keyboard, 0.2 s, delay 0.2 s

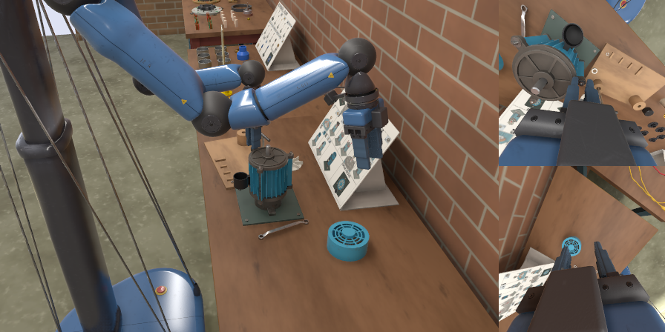R 252 540 848, 20 97 -17, -64 0 -77, 46. L -3 710 1214, 0 100 -1, -56 1 83, 15. Base. Camera 906, -1 55 84, 100 2 0

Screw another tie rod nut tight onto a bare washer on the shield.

L> r1 q2 x9
